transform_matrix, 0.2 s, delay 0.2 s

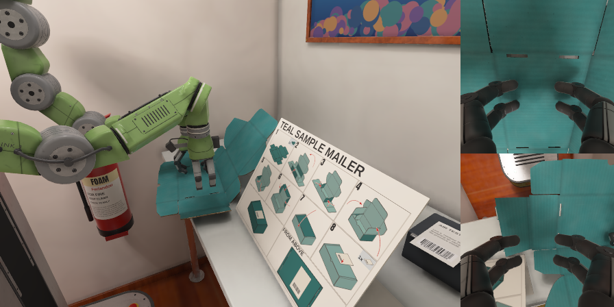R 472 -54 98, 1 8 -100, 14 99 8, 49, tips 18 -32 131, 18 33 132, -18 33 132, -18 -32 132. L 488 181 17, 2 -1 -100, 99 -14 2, 53, tips 19 32 132, 18 -36 135, -18 -36 135, -18 38 134. Base. Camera 338 -719 490, 28 86 -42, 94 -34 -7
right matrix: -0.990 0.142 0.006 0.472 0.142 0.987 0.075 -0.054 0.004 0.075 -0.997 0.098; gripper: 0.049; thumb: 0.018 -0.032 0.131; index: 0.018 0.033 0.132; middle: -0.018 0.033 0.132; ring: -0.018 -0.032 0.132
left matrix: 0.145 0.989 0.023 0.488 0.989 -0.145 -0.005 0.181 -0.002 0.024 -1.000 0.017; gripper: 0.053; thumb: 0.019 0.032 0.132; index: 0.018 -0.036 0.135; middle: -0.018 -0.036 0.135; ring: -0.018 0.038 0.134
base: 0.000 0.000 0.000

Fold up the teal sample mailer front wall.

right matrix: -0.990 0.141 0.003 0.503 0.141 0.990 0.015 0.026 -0.001 0.015 -1.000 0.088; gripper: 0.050; index: 0.018 0.033 0.131
left matrix: 0.145 0.957 0.251 0.407 0.989 -0.140 -0.038 0.187 -0.001 0.254 -0.967 0.035; gripper: 0.050; index: 0.018 -0.033 0.132; middle: -0.018 -0.033 0.132; ring: -0.018 0.033 0.132
